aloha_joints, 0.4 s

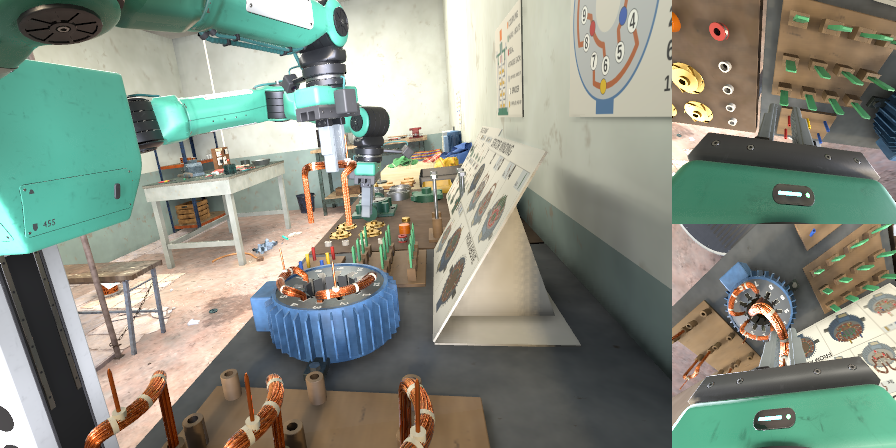R joints 103 8 -95 81 -77 89 95, 598 61 1068, 0 0 -100, 40 92 0, 13. L joints 99 52 -111 93 100 -81 38, 594 340 923, -14 -1 -99, -1 -100 1, 21. Torso joints 634. Base. Camera 749 -570 1122, -25 94 -23, 97 22 -13
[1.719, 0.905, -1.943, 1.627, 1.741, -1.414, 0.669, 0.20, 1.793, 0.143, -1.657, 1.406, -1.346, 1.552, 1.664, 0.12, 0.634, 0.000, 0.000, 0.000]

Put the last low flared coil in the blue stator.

[1.717, 0.906, -1.944, 1.628, 1.738, -1.410, 0.669, 0.19, 1.707, 0.140, -1.713, 1.432, -1.419, 1.458, 1.542, 0.00, 0.636, 0.000, 0.000, 0.000]
